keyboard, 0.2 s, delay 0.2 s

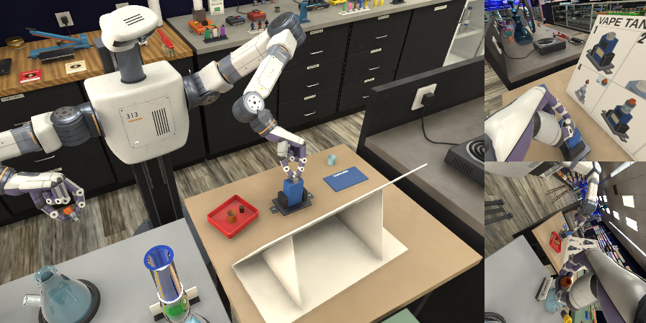R -429 569 516, 41 87 -29, 82 -21 53, 23, tips 16 28 124, 23 66 125, 6 67 125, -10 43 56, -22 42 51. L 123 619 689, 10 85 -51, -98 0 -19, 3, tips 15 -33 124, 16 -57 125, 7 -45 63, -10 -43 56, -22 -41 51. Base. Camera 743, -3 64 77, 100 4 0

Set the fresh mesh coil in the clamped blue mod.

R> x15 L> z5 thumb 0 5 1 index 0 -6 1
